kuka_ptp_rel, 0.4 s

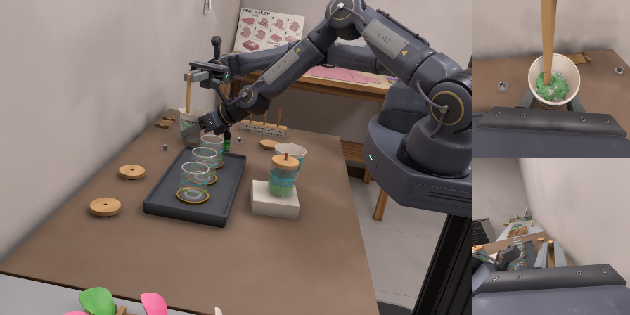R joints 34 82 59 61 15 47 -107, 684 -55 184, 32 95 -2, 95 -32 -3, 11. L joints -45 84 -40 80 -4 -19 33, 672 -54 30, 78 -21 -59, -26 -97 0, 52. Torso joints 557. Base. Camera 420 1112 462, 9 -92 -39, -98 -14 12

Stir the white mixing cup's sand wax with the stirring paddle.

R: PTP_REL {A1 4.52, A2 1.49, A3 1.51, A4 7.65, A5 -0.90, A6 -4.02, A7 -6.85}
R: GRIP(0.0)
L: PTP_REL {A1 0.00, A2 0.08, A3 -0.02, A4 -0.06, A5 0.04, A6 0.00, A7 0.01}
L: GRIP(49.0)
